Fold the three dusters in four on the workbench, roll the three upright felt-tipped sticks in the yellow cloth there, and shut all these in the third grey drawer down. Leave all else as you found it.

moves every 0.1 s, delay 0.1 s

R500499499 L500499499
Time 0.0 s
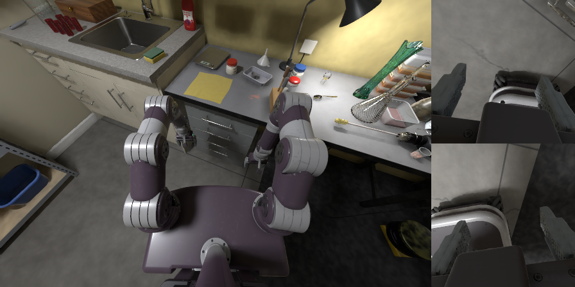C559 R558707332500600500600500497094e557579327 L453708370500600499600500498094e453589336 E501559

E491496
E468486
L500499500 E435472
E402458
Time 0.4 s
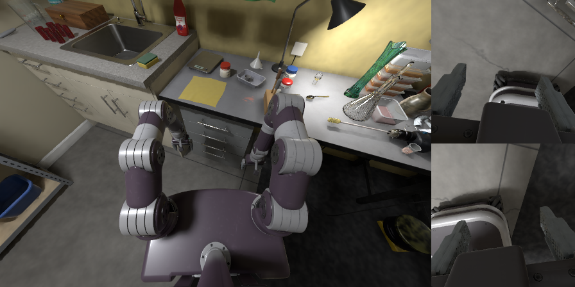C558 R550707335500600500600500505094e550580331 L444708366500600499600500505094e445590332 E497557

E377447
E365441
E367442
E384450
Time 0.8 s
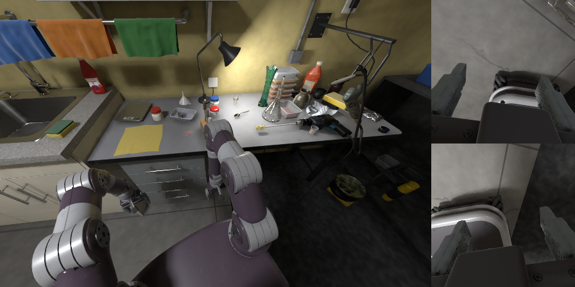C545 R492712344500600500584500554094e494584340 L384713317500600499584500554094e403595289 E467544

E413463
E449478
hold
hold
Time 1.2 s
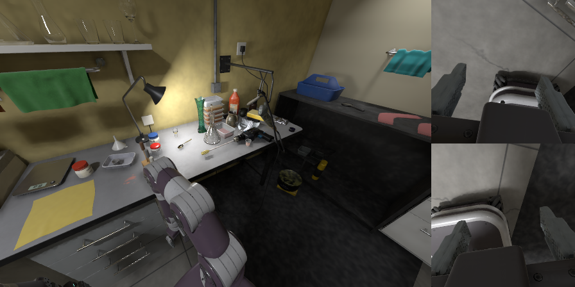C536 R452715333500600500560500580094e454588329 L360716269501600500559500580094e388598249 E446535

hold
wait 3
E502499
E519494
E549485
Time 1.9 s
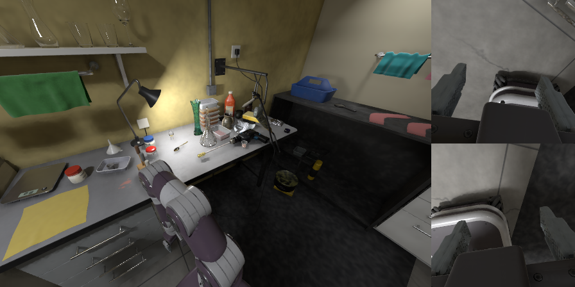C535 R450715332500600500559500581094e453588328 L360717267501600500558500581094e387598247 E445535

E584475
E612466
E627462
E627462
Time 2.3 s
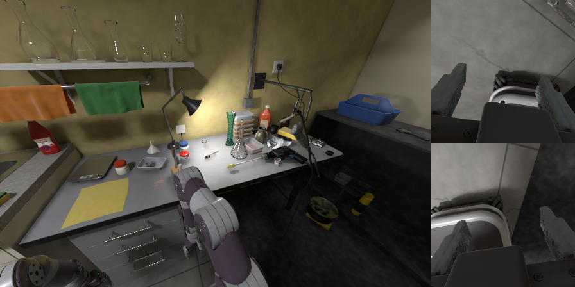C530 R483717341500600500580500560094e485590337 L378719306500600499580500561094e398600279 E462530

E611467
E581476
hold
hold
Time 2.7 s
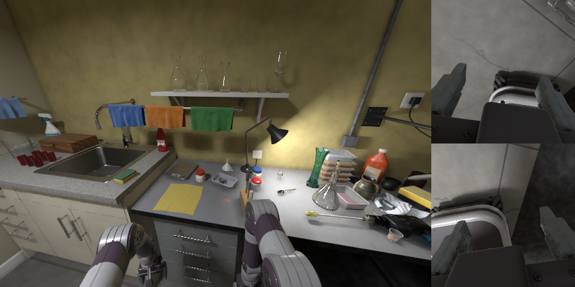C521 R540721334500600500599500515094e539594329 L430722353500600499599500515094e436604320 E491521

hold
hold
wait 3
E505500
E523503
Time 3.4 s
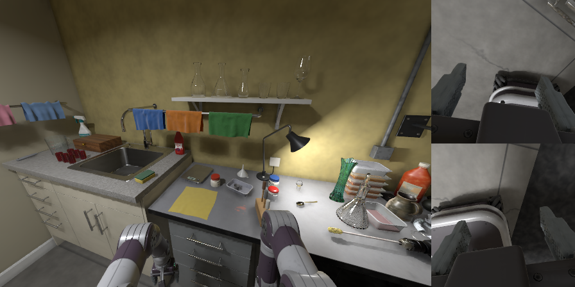C520 R547722331500600500600500508094e547594326 L439723358500600499600500508094e442604324 E495520

E552508
E585513
E614518
E635521
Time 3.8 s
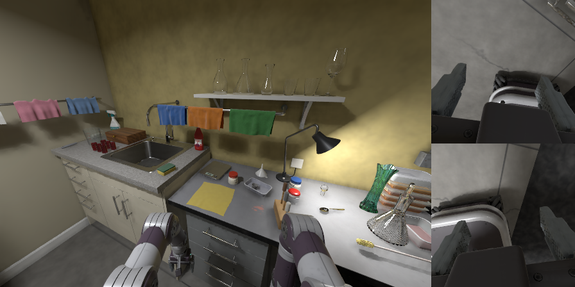C522 R566721320500600500599500489094e564594316 L464722367500600499599500490094e461604333 E505522

E643522
E640521
E624519
E597515
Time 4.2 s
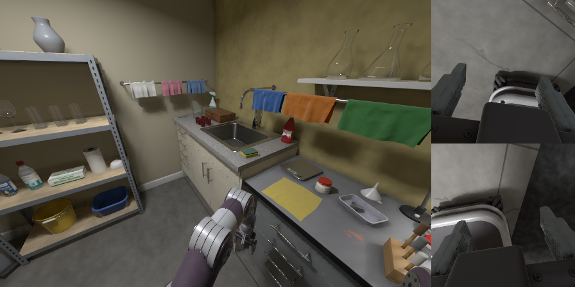C527 R607719266500600500576500435094e603591264 L550720362500600499576500436094e528602336 E540527

E562510
hold
hold
hold
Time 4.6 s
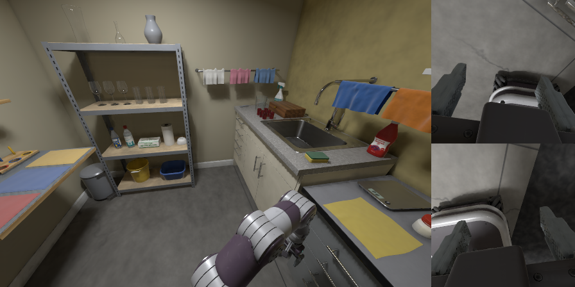C530 R614717228500600500550500414094e610590227 L592719337499600500551500414094e563600320 E559530

hold
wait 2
E501500
E513500
E539500
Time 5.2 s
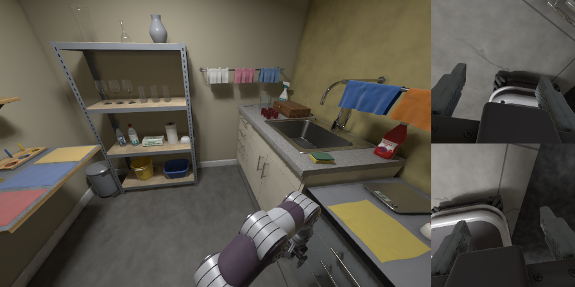C530 R614717227500600500549500413094e610590226 L594719336499600500549500413094e564600319 E560530

E569500
E588500
E586500
E562500
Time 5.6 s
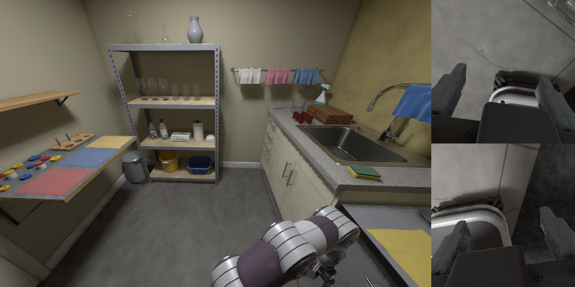C530 R611717200500600500527500404094e607590200 L617719311499600500528500404094e584600301 E573530

hold
hold
hold
hold
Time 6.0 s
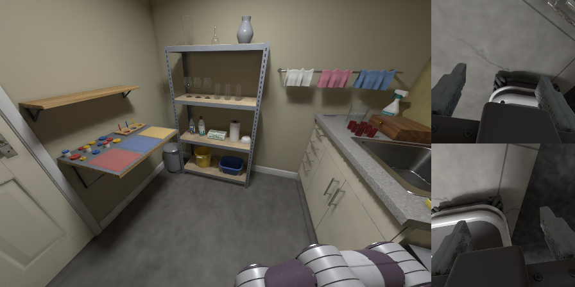C530 R603717177500600500507500400094e599590177 L632719284499600500507500400094e598600282 E586530

hold
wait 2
E492501
E473504
E445508
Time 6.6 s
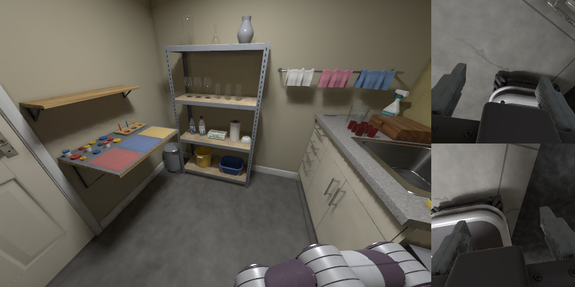C530 R604717178500600500508500400094e599590179 L631718286499600500508500400094e597600283 E585530

E415513
E387517
E364521
E348523
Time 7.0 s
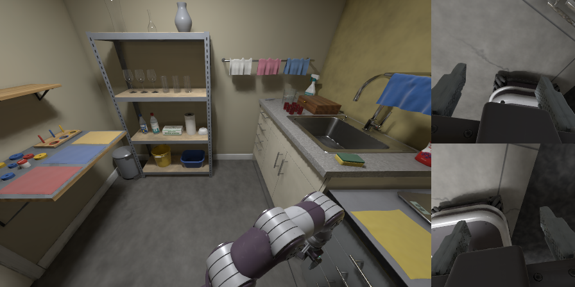C534 R614716221500600500544500410094e610589220 L600717331499600500544500410094e569599316 E563533

E339525
E337525
E343524
E356522
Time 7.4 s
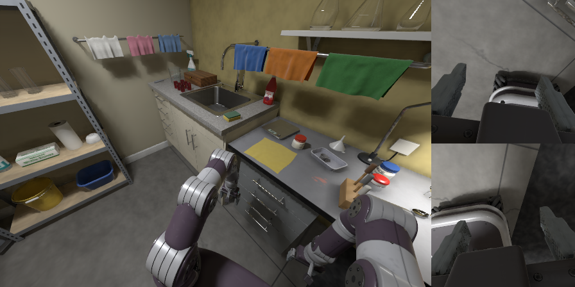C540 R591714297500600500592500460094e588586294 L509715372500600499592500460094e495596341 E523540

E377519
E403515
E434510
hold
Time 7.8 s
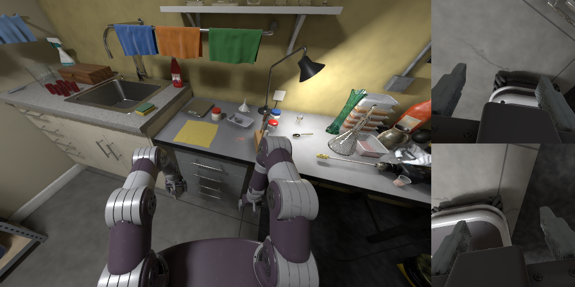C544 R544712335500600500599500511094e543585331 L435713359500600499599500512094e439595325 E493544

hold
hold
hold
hold
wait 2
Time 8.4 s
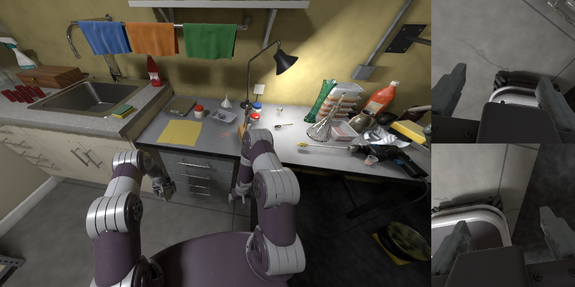C545 R534711339500600500598500520094e534584334 L424713353500600499598500520094e431594320 E488545

R500499500
R500497500 L500497499
R500494500e500495500 L500493499e500495500
R500490499e500492501 L500490499e500491501
R500487499e500489501 L500487500e500489501
R500485499e500486501 L500485500e500486500
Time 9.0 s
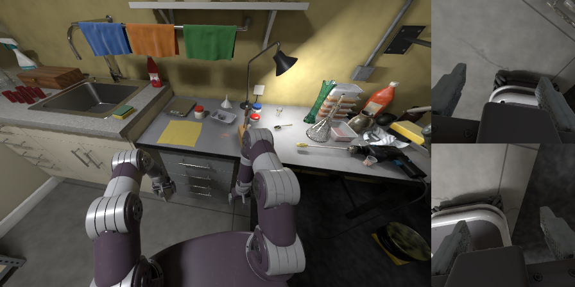C545 R534711339500600500598500520094e534584334 L424712353500600499598500520094e431594320 E488545

R500482499e500483500 L500481499e500483500
R500478500e500480499 L500478499e500480500
R500475500e500477499 L501475499e500478499
R500476499e500477500 L501476500e500478500
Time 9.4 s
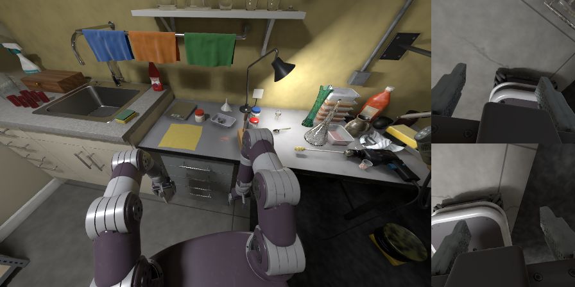C545 R534711339500600500598500520094e534583334 L424712353500600499598500520094e431593319 E488545

R500477500e500478500 L500477499e500479500
R500479500e500480500 L500479499e500480500
R501480499e500481500 L500480499e500481501
R501480500e500481501 L500479499e500481501
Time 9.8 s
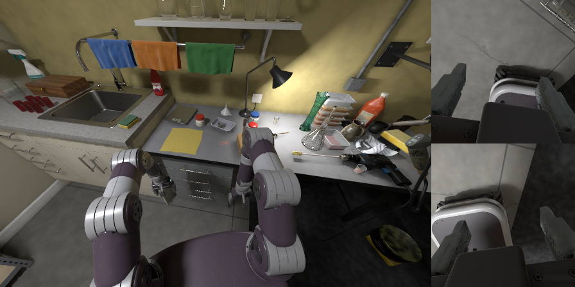C545 R534710339500600500598500520094e534583334 L424711353500600499598500520094e431593319 E488545

R500479500e500480501 L500479500e500481500
R500479499e500480500 L500479500e500481500
R500480499e500481500 L500480499e500481500
R500480499e500482501 L500480499e500482500
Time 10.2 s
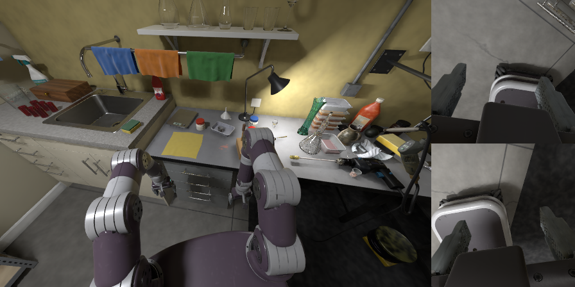C545 R534710339500600500598500520094e534583333 L424711353500600499598500520094e431593319 E488545

R500481500e500482501 L500481499e500482501
R500479500e500480500 L501479499e500480501
R500479499e500480500 L501479499e500480500
R500480499e500481500 L500479500e500481500
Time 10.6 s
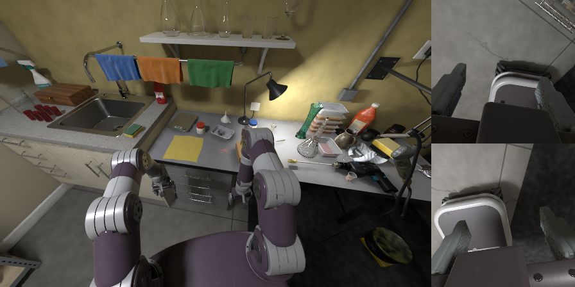C545 R534710339500600500598500520094e534583333 L424711353500600499598500520094e431593319 E488545

R500480499e500481500 L500480500e500482500
R500479499e500481500 L500480499e500482500
R500481499e500483501 L500481499e500483500
R500482500e500483501 L500481499e500483500
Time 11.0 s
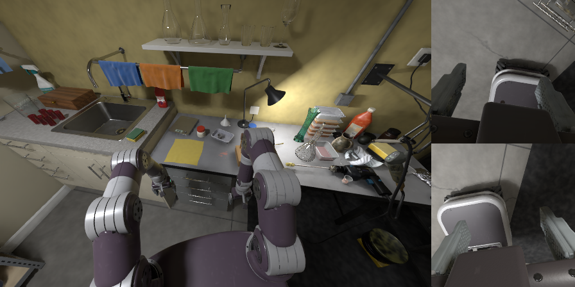C545 R534709339500600500598500520094e534582333 L424711353500600499598500520094e431593319 E488545

R500483500e500484501 L500482499e500484501
R501481499e500483500 L500481499e500483501
R501480499e500481500 L500480499e500482500
R500481499e500483501 L500481499e500483501
